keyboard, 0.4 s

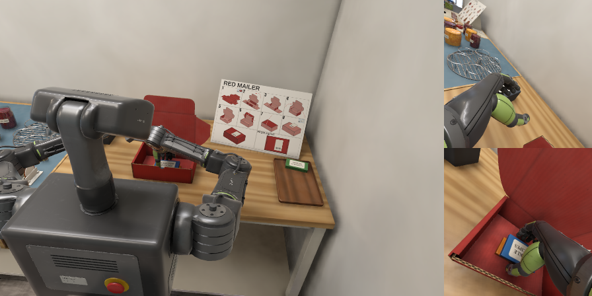R -195 733 917, -1 100 0, 7 0 100, 70, tips 15 4 124, 21 89 125, 4 89 125, -12 89 121, -27 89 109. L -405 606 1052, 37 43 82, 91 1 -42, 60, tips 15 -9 125, 21 -84 125, 4 -85 125, -12 -85 122, -27 -87 109. Base. Camera 1587, 4 57 82, 100 -7 0

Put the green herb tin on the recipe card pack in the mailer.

R> d9 r55 s7 x1 L> x1
